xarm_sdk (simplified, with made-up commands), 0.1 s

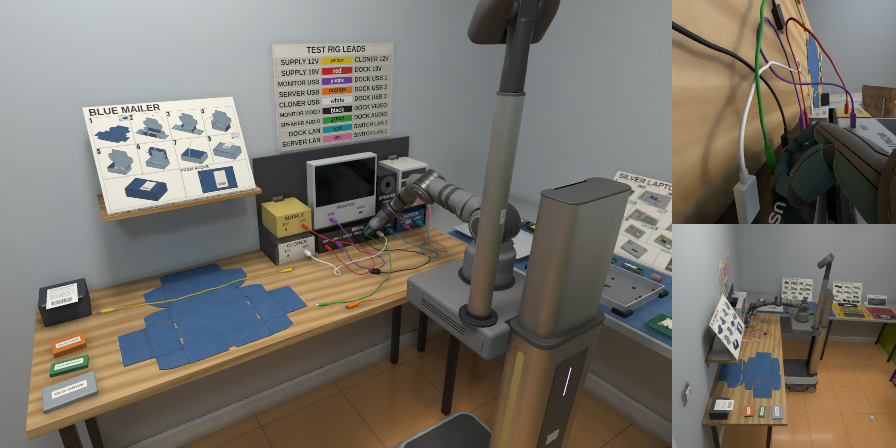R 651 -5 28, 56 11 -82, -19 98 0, 0, tips 15 34 89, 17 43 91, 6 37 56. Base. Camera -641 873 753, 80 -45 -40, -50 -87 -1
arm.set_servo_cartesian([650.8, -5.1, 28.2, -179.9, 34.8, -168.9])
arm.set_gripper_position(0)
arm.move_thumb(15.4, 33.9, 88.5)
arm.move_index(16.6, 42.6, 91.4)
arm.move_middle(5.8, 36.8, 56.4)
base.move(0.0, 0.0, 0.0)

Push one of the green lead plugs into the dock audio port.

arm.set_servo_cartesian([651.7, -7.7, 25.8, -179.8, 34.8, -169.0])
arm.move_thumb(14.9, 33.9, 88.8)
arm.move_index(17.2, 38.1, 89.4)
arm.move_middle(4.8, 36.6, 58.9)
